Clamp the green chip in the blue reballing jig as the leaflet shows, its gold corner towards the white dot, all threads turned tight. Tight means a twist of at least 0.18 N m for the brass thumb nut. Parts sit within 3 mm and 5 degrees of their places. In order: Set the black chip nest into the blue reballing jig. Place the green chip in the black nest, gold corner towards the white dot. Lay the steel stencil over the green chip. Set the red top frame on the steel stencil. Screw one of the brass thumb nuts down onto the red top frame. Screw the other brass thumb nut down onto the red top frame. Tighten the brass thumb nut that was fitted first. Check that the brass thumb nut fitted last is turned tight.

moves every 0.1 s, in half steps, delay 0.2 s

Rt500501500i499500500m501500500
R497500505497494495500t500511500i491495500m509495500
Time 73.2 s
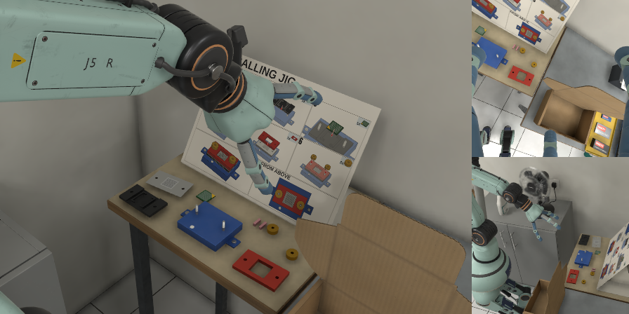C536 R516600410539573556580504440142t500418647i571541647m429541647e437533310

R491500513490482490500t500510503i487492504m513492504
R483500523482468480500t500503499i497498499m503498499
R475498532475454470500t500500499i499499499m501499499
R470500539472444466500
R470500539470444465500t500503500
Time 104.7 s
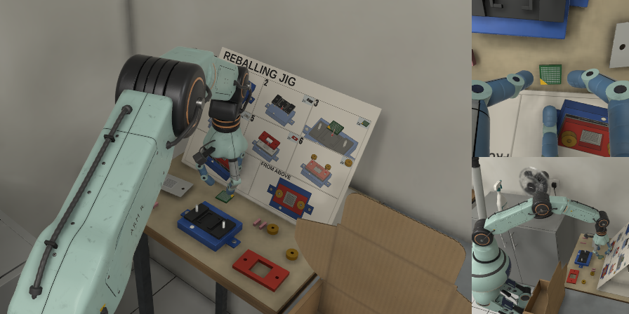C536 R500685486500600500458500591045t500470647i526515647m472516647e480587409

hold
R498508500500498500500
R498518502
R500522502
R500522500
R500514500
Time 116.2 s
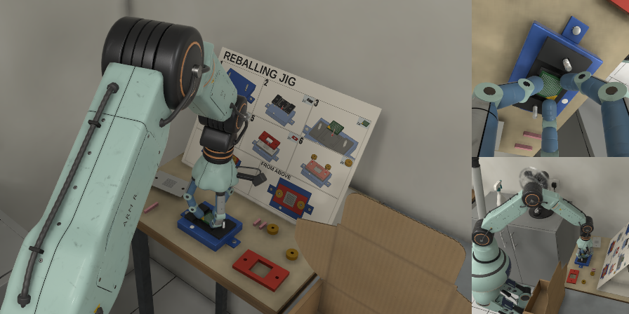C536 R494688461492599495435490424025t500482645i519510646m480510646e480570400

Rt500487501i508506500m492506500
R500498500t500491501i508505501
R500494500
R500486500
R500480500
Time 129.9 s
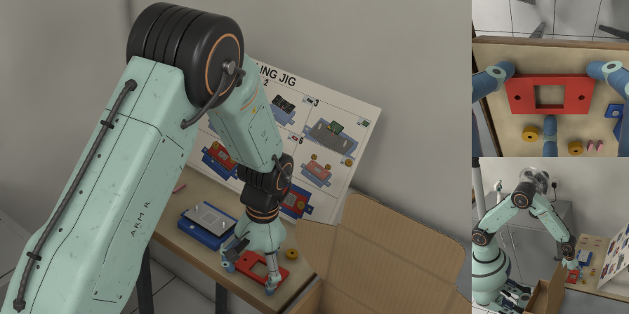C536 R519695430501600500460500591084t500451647i544525646m457525647e491561387

Rt500499500i496498500m504497500
Rt500498500i496498500m504497500
Ri496498500m499500500
Ri495498500m500501500
Ri499500500m501500500
Rt500505499i494497499m507496499
Rt500510499i489494498m513493498
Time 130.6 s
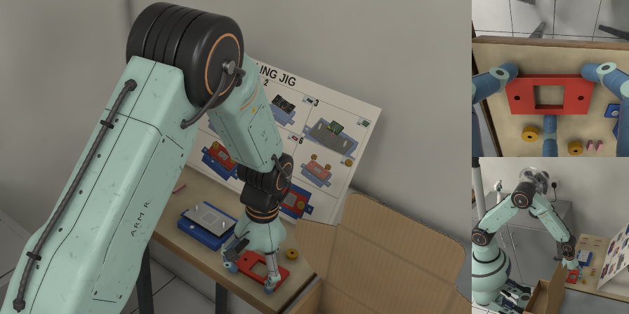C536 R519695430501600500460500591078t500452647i540522647m459523647e491561387

Rt500512498i485492497m516491497
hold
Rt500511498i487495497m518490496
R500500500
R500494500i489498498
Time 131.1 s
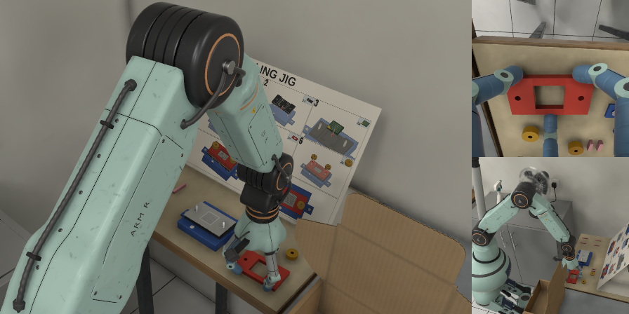C536 R519695430501600500460500592067t500458646i533515645m461523647e491561387

R497486504
R485466515500502500500
R471446533
R453444552500502500500
R439454569500504500500
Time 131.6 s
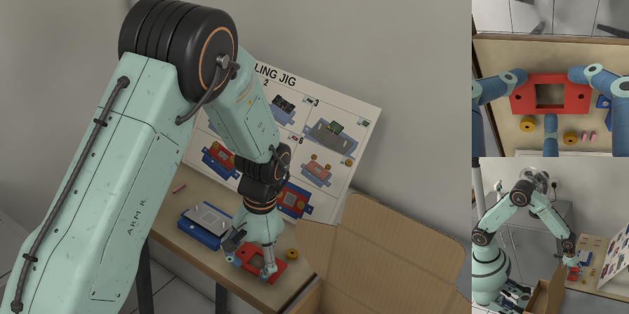C536 R515687433501600500461500592061t500463645i531512645m462523647e487557385

R431474576500506500500
R429490577
R434498570500504502500
R447500561
R465500540502502500500
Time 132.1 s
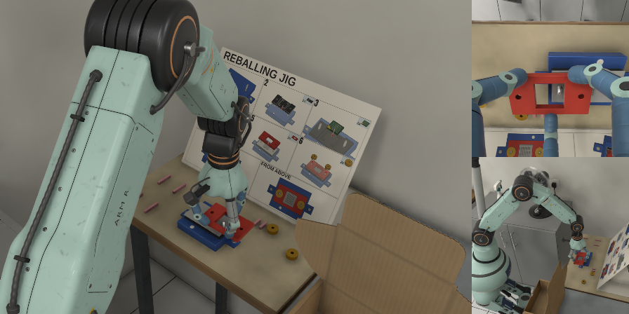C536 R497681453501600499464501593061t500463645i531512645m462523647e478559391

R481500521
R492498509
hold
R500500500
hold
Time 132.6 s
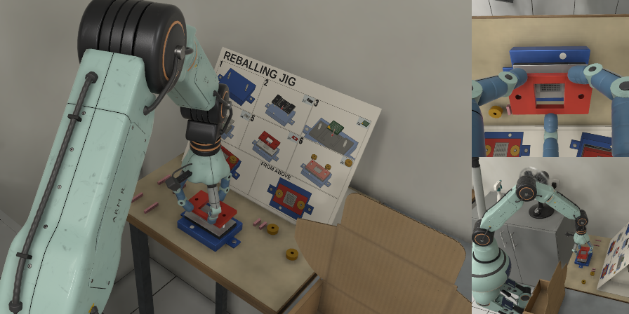C536 R492681459501600500465500594061t500463645i531512645m462523647e475562394

R500500500500500502500i490502498m517489496
R502504500493502505500
R502508502489504506500
R502510502491502504500
R500510500
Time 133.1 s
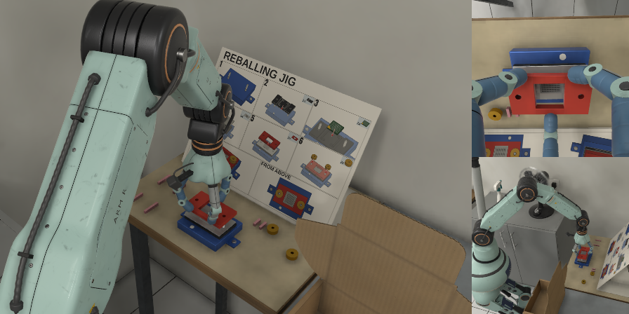C536 R492682459498600496467503594061t500463645i531512645m462523647e476564396

R500510500
R500510500
R500510500
R500510500
R500510500
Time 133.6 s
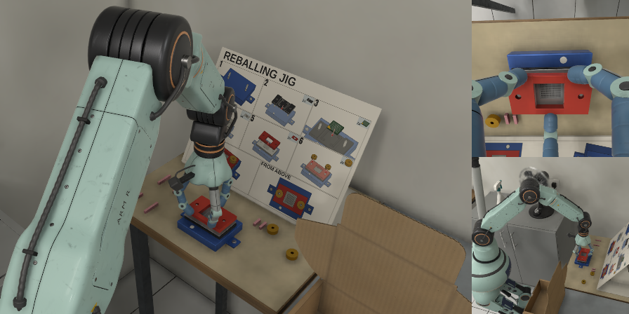C536 R492685459497600494467505594061t500463645i531512645m462523647e477566398

R500510500
R500508500
R500506500
R500500500
R500498500
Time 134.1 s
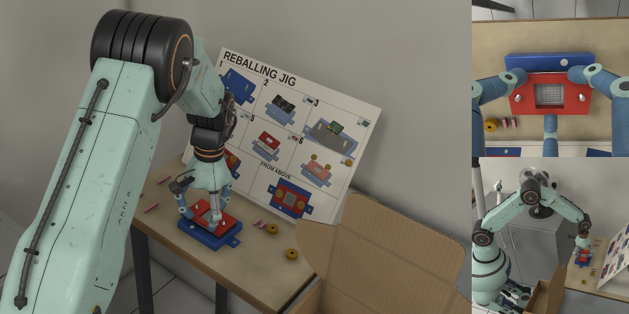C536 R492687459497600494467505594061t500463645i531512645m462523646e477567398

hold
Ri489503498
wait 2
R500500500t500502500i495501499m509495499
Rt500501500i501500500m501500500
Rt500498500i502501500m498501500
Rt500495500i504503500m496502500
Rt500489501i512509501m492504500
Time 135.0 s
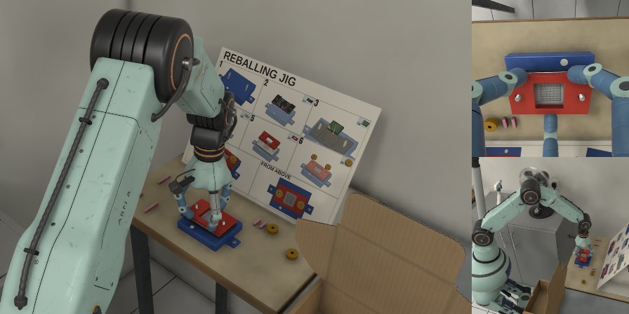C536 R492686459497600494467505594062t500463645i532511645m461523647e477567398

Rt500490501i510510501
R500498500i507509501m498501500
R500496500t500497500m502499500
R500492500i501503501
R500486500
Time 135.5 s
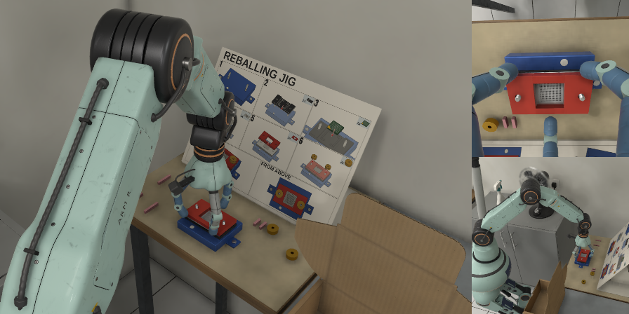C536 R492686459497600494467505594084t500451646i542522646m454527647e477567398

R500484500m501499500
R500484500i500501500
hold
R500498500
hold
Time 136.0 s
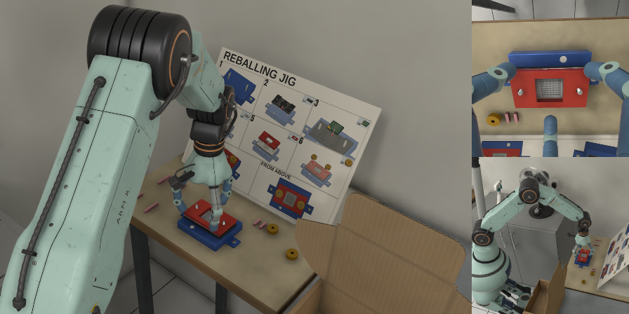C536 R492682459497600494467505594084t500451646i543525647m456525647e477565397

hold
R504492501500498500500t500512501i490494500m510494500
R514486501500492500500
R545488499502476500500t500512500i490494500m510494500
R578494500504458499500t500513500i489494500m511494500
R606502501506444499500t500512500i489494500m511494500
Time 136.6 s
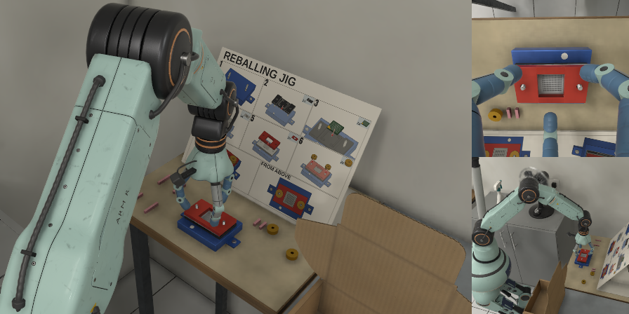C536 R494681459497600494462504592065t500461647i535520647m465520647e478565396

R618512502506436499500t500506500i494496500m509494500
R610528500504440499500t500504500i495497500m505497500
R588540500504450499500t500504499i496498499m503498499
R553536501504470499500t500508498i492495497m507496497
R522524501502488498500t500500499i499499500m501500500
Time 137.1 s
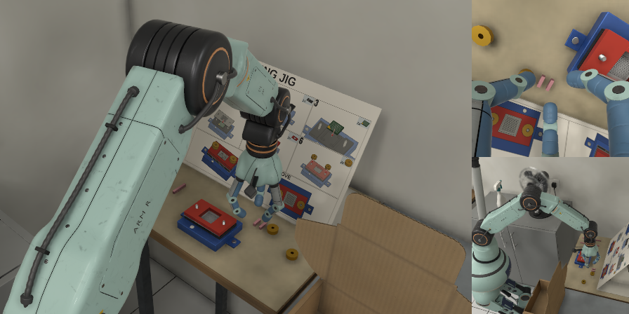C536 R523684460499600498421500561038t500474647i524514647m477513647e492573397

R506510499500496498500t500498501
hold
hold
hold
R497514504500500498500
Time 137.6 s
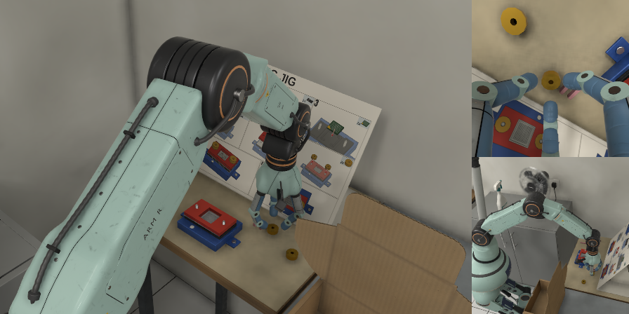C536 R528689460500600500415500552034t500475647i522512647m478513647e494575398

R497524505
R497524504
R500518502
R500512500
R500508500
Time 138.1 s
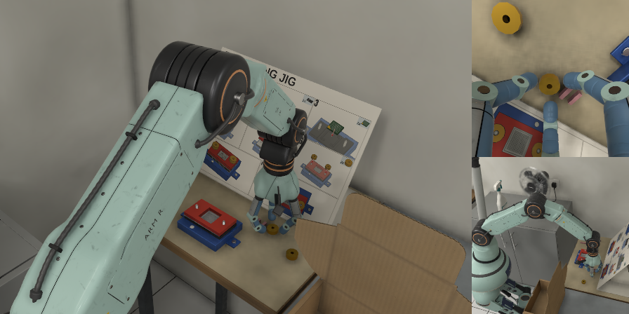C536 R527693461500600500415501552034t500475647i522512647m478513647e494578399

hold
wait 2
Rt500506500i495497500m504497500
hold
Rt500506500i495497500m505497500
Rt500506500i495497500m505497500
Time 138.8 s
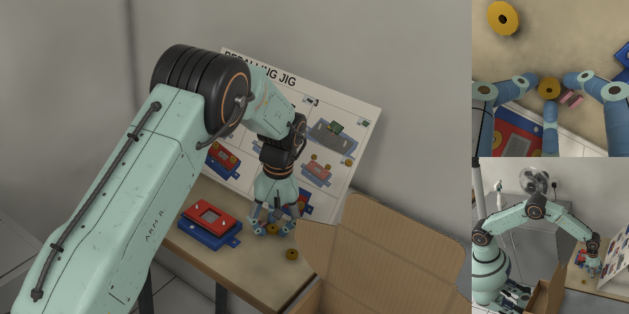C536 R527695461500600500415501552030t500478647i520511647m480512647e494579399

Rt500502500i495497500m505497500
Rt500501499i499500499m505497500
Rt500506497i495497497m504498497
Rt500510496i491495495m508496495
Ri490494495
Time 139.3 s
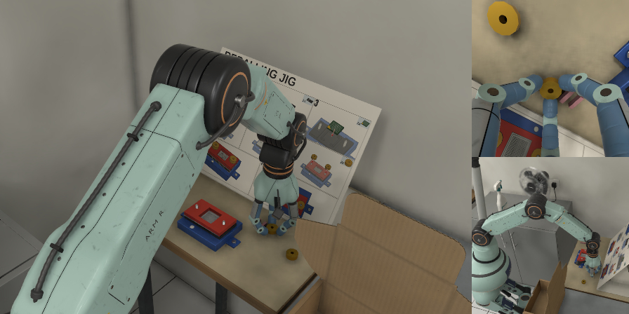C536 R527694461500600500415500552022t500481647i517510647m484509648e494579399

Rt500508497m508495496
R500498500t500507497
R500492500500498500500
R496482499500494500500
R484460497500474500500
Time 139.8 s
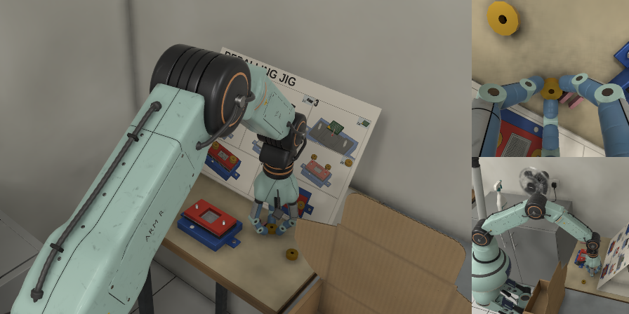C536 R527694461500600500415501552020t500483647i516510647m485509646e494578399

R469442494500448500500
R451444490500420500500
R437456487500402500500t500508497i490493495m509494496
R443474490500410500500t500509496i489492494m510494495
R456490493498430502500t500510496i488491494m511493495
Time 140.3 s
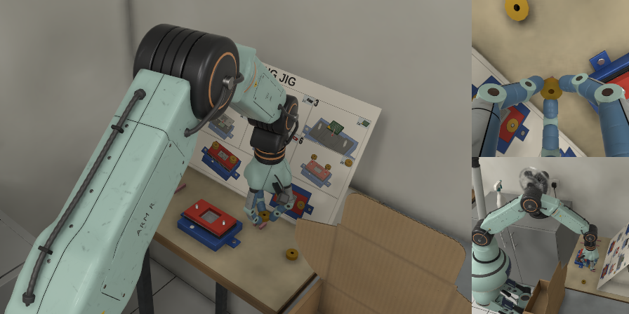C536 R519682459501600501400501506020t500483647i516510647m485509646e487567394

R465498493498440502500
R463500492500438500500
R455500493500426500500i488492494
R449500491498418502500
R460500494500436502500
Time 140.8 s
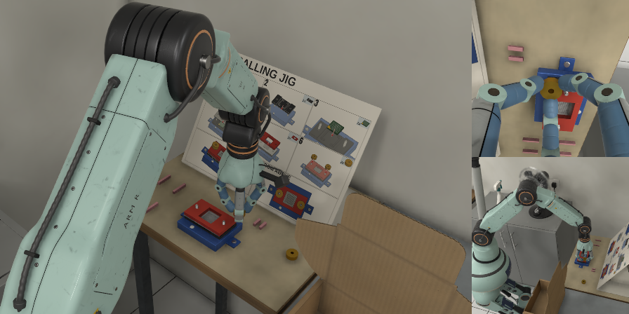C536 R507680456500600501419501442020t500483647i516509647m485509647e481562392

R478500496500464500500
R491500496500486500500
Rt500507497i491494496m507495496
hold
R502500500500500500500
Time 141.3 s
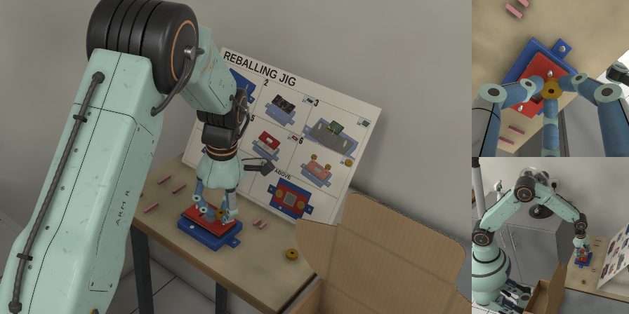C536 R499680455500600500448500414020t500483647i516509647m485509647e479560392

hold
R504504501
R506506501
R508508502
R506510501
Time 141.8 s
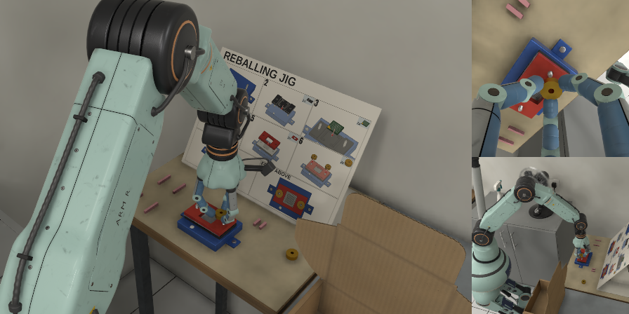C536 R500681455500600500448500414020t500483647i517509647m485509646e479561392

R504510501
R502508502
R500506502
R500506500
R500506498
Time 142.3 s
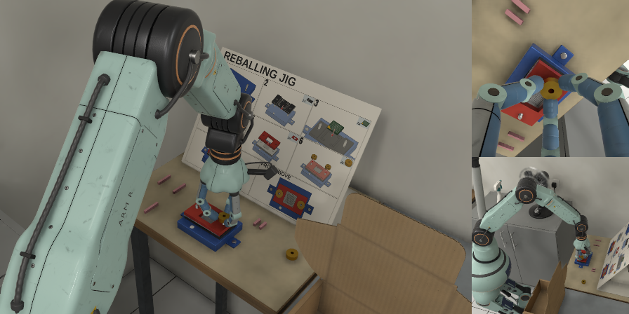C536 R501683455500600500448500414020t500483647i517509647m485509646e480562393

R500506500
R500504500
R500502500
hold
hold
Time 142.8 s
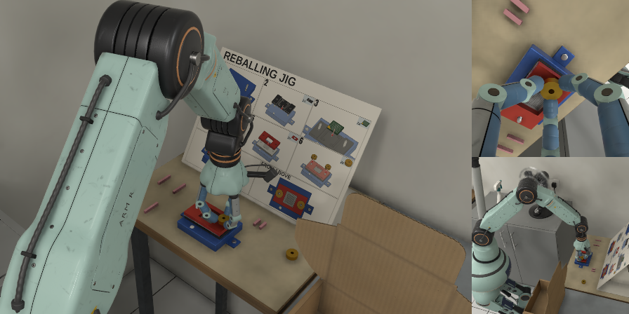C536 R501684455500600500448500414020t500483647i516510647m485509646e480563394

R500502500t501508497i489493495m508495496
R500502500500508500500t501507497i490494495m507495496
R500502500500544500500i490493495m508495496
R500502500500582500500t501508496i489493494m509494495
R500502500500598500500t501509496i488492494m510494495
R500502500500602500500t501510496i487492494m510493495
R500502500502604502500t501510496i487493494
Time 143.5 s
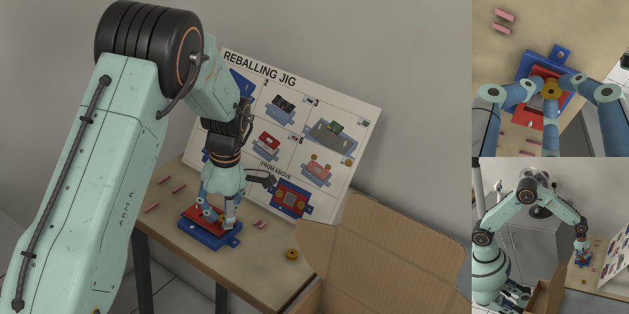C536 R501684455500600500418501443020t500483647i516509647m485509646e480563394

R500502500502602502500t501510496
R500502500500602500500
R498502500500602500500
R498502500500602500500
R498502500500602502500
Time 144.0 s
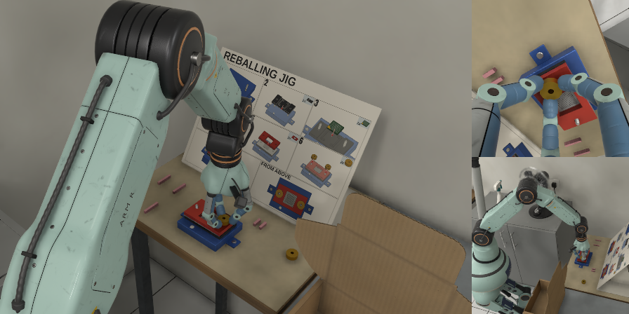C536 R501684455500600501407500537019t500483647i516509647m485508646e480563394

R498502502500604502500
R498502502500602500500
R498502502502602500500
R498502502502602500500
R498502502500604500500
